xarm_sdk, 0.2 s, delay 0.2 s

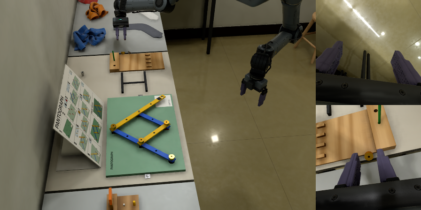R 366 -579 96, 46 59 -67, 78 -62 -1, 34. L 242 308 128, 0 0 -100, 0 100 0, 94. Base. Camera 1388 968 1220, -48 -56 -67, -76 65 0
right.set_servo_cartesian([366.0, -579.1, 96.5, -179.3, -48.3, 50.9])
right.set_gripper_position(305)
left.set_servo_cartesian([242.0, 308.0, 128.1, -180.0, 0.0, -180.0])
left.set_gripper_position(850)
base.move(0.0, 0.0, 0.0)

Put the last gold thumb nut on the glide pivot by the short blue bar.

right.set_servo_cartesian([366.2, -577.6, 88.5, -179.3, -48.3, 50.9])
left.set_servo_cartesian([242.2, 308.2, 128.2, -180.0, 0.0, -180.0])
base.move(-0.2, -0.3, 0.0)
